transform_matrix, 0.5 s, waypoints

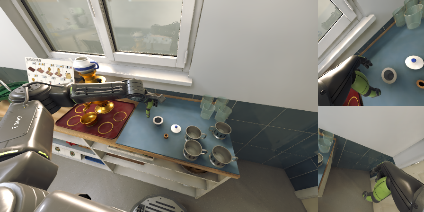R 341 -442 302, -1 -1 -100, 88 -48 0, 38, tips 15 10 124, 15 84 125, 6 43 74, -10 40 66, -22 39 60. L 504 163 119, 0 1 -100, -99 12 0, 76, tips 15 -2 125, 24 -92 125, 6 -92 125, -10 -40 66, -21 -39 60. Base. Head 14 43. Camera 101 19 544, 71 18 -68, 25 -97 0
right matrix: 0.484 0.875 -0.008 0.341 0.875 -0.484 -0.008 -0.442 -0.011 -0.003 -1.000 0.302; gripper: 0.038; thumb: 0.015 0.010 0.124; index: 0.015 0.084 0.125; middle: 0.006 0.043 0.074; ring: -0.010 0.040 0.066; little: -0.022 0.039 0.060
left matrix: -0.123 -0.992 -0.002 0.504 -0.992 0.123 0.010 0.163 -0.010 0.003 -1.000 0.119; gripper: 0.076; thumb: 0.015 -0.002 0.125; index: 0.024 -0.092 0.125; middle: 0.006 -0.092 0.125; ring: -0.010 -0.040 0.066; little: -0.021 -0.039 0.060
base: 0.000 0.000 0.000
head: 0.249 0.749

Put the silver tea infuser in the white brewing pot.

right matrix: 0.483 0.875 -0.008 0.341 0.875 -0.483 -0.008 -0.442 -0.010 -0.003 -1.000 0.302; thumb: 0.015 0.011 0.124; index: 0.015 0.083 0.125; middle: 0.006 0.043 0.075; little: -0.021 0.039 0.060
left matrix: -0.137 -0.991 -0.008 0.500 -0.991 0.137 0.009 0.125 -0.008 0.009 -1.000 0.076; index: 0.024 -0.093 0.125; ring: -0.010 -0.041 0.066
head: 0.248 0.749
